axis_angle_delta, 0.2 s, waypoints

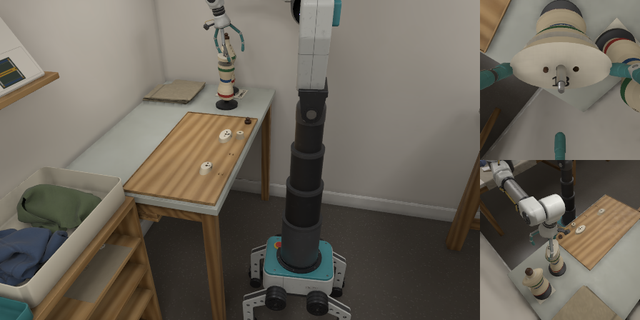R 398 -672 1078, -21 -12 -97, 2 -99 12, 121, tips 0 -68 199, 60 36 199, -54 31 200. Base. Camera 44 1159 1652, 15 -83 -55, -99 -16 -3

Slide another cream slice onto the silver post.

position: 0.0 0.0 -1.6; rotation: 0.09 -0.99 0.10 0.2; gripper: 10.6; thumb: 0.0 0.5 0.0; index: -0.5 -0.7 0.0; middle: 0.0 0.0 0.0
base: 0.0 0.0 0.0
